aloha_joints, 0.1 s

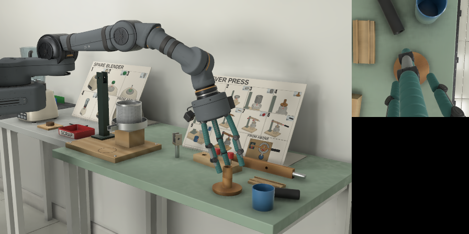R joints 14 48 73 44 -13 51 -44, 491 -581 82, 16 -30 -94, -54 -82 17, 59. Torso joints 801. Base. Camera -318 -1480 484, 56 80 -22, 82 -57 0
[0.250, 0.846, 1.267, 0.759, -0.235, 0.898, -0.774, 0.46, 0.801, 0.000, 0.000, 0.000]

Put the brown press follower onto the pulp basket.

[0.250, 0.846, 1.305, 0.752, -0.223, 0.860, -0.763, 0.46, 0.801, 0.000, 0.000, 0.000]
